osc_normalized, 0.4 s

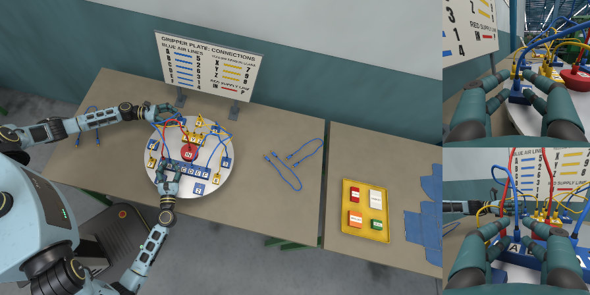R 492 -27 939, 56 83 3, 83 -56 0, 18, tips 19 -17 131, 19 17 131, -19 17 131, -19 -17 131. L 644 171 923, 77 -64 0, -64 -77 0, 18, tips 19 17 131, 19 -17 131, -19 -18 131, -19 20 131. Base. Camera 390 -414 1939, 30 29 -91, 80 -60 7

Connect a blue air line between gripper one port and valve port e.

[-0.166, -0.299, 0.352, -0.052, 0.057, 0.028, 0.67, 0.000, 0.000, 0.000, 0.000, 0.000, 0.000, 0.000, 0.000, 0.000, 0.000, 0.006, 0.000, -0.301, 0.348, 0.295, 0.035, 0.056, 0.009, 0.68, 0.000, 0.000, 0.000, 0.000, 0.000, 0.000, 0.000, 0.000, 0.000, 0.000, -0.014, 0.000, 0.000, 0.000, 0.000]
